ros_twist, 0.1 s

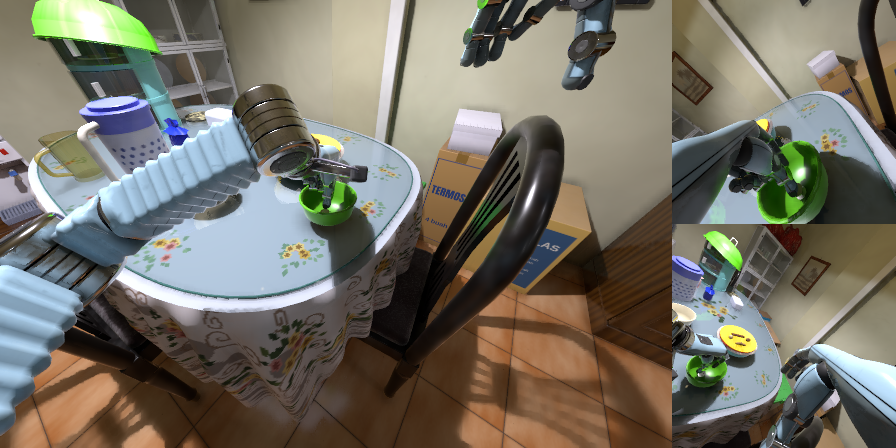R 502 -249 305, 0 0 -100, 100 0 0, 108, tips 16 23 126, 25 155 127, 7 155 127, -11 156 122, -28 156 103. L 645 -71 62, 0 0 -100, -93 37 0, 9, tips 18 -65 127, 16 -111 127, 7 -70 81, -9 -63 71, -21 -61 62. Camera 257 -15 334, 73 -13 -67, -18 -98 0

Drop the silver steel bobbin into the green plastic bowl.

right_twist: {linear: {x: 0.000, y: 0.000, z: 0.000}, angular: {x: 0.00, y: 0.00, z: 0.00}}
right_gripper: {position: 0.108}
right_thumb: {thumb_x: 0.000, thumb_y: 0.000, thumb_z: 0.000}
right_index: {index_x: 0.000, index_y: 0.000, index_z: 0.000}
right_middle: {middle_x: 0.000, middle_y: 0.000, middle_z: 0.000}
right_ring: {ring_x: 0.000, ring_y: 0.000, ring_z: 0.000}
right_little: {little_x: 0.000, little_y: 0.000, little_z: 0.000}
left_twist: {linear: {x: 0.000, y: 0.028, z: 0.182}, angular: {x: 0.00, y: 0.00, z: 0.00}}
left_gripper: {position: 0.027}
left_thumb: {thumb_x: 0.000, thumb_y: 0.100, thumb_z: 0.010}
left_index: {index_x: 0.000, index_y: -0.120, index_z: 0.000}
left_middle: {middle_x: 0.000, middle_y: 0.000, middle_z: 0.000}
left_ring: {ring_x: 0.000, ring_y: 0.000, ring_z: 0.000}
left_little: {little_x: 0.000, little_y: 0.000, little_z: 0.000}
